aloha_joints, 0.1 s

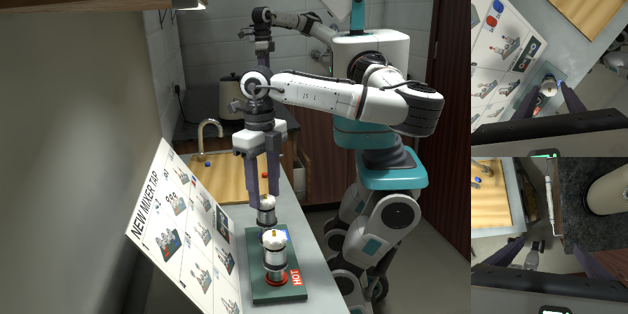R joints 120 53 -97 109 -67 100 -123, 400 -240 1070, 0 0 -100, 0 -100 0, 128. L joints 102 101 -90 106 92 -102 -25, 307 537 965, 0 -1 -100, -52 -85 1, 58. Torso joints 343. Base. Camera 188 1274 1367, 22 -90 -37, -98 -20 -9
[1.780, 1.756, -1.564, 1.859, 1.602, -1.783, -0.443, 0.45, 2.100, 0.928, -1.691, 1.908, -1.170, 1.752, -2.143, 1.00, 0.343, 0.000, 0.000, 0.000]

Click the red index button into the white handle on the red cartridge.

[1.796, 1.732, -1.517, 1.879, 1.629, -1.843, -0.368, 0.28, 2.099, 0.929, -1.692, 1.908, -1.170, 1.752, -2.143, 1.00, 0.343, 0.000, 0.000, 0.000]
